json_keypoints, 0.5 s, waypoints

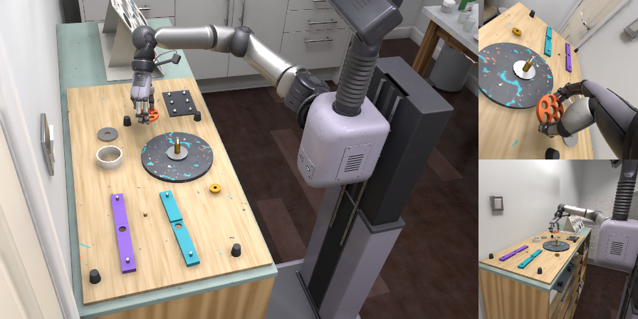R 478 -297 97, -11 0 -99, 44 90 -5, 52, tips 13 7 104, 20 71 106, 5 72 105, -8 35 47. Base. Camera 615 756 898, -28 -69 -67, -95 30 9
{"arm": {"points": [491.5, -297.0, 216.6, 462.2, -328.7, 99.0, 494.0, -264.5, 95.7], "thumb": [12.5, 7.4, 104.5], "index": [20.4, 71.5, 105.7], "middle": [5.5, 72.0, 105.2], "ring": [-8.5, 35.3, 47.0]}, "base": [0.0, 0.0, 0.000]}

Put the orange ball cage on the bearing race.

{"arm": {"points": [445.2, -199.5, 232.1, 433.7, -231.6, 113.6, 420.8, -175.9, 113.5], "thumb": [14.5, 22.4, 103.5], "index": [18.4, 64.5, 104.6], "middle": [5.2, 64.2, 104.1], "ring": [-8.5, 36.3, 47.0]}}
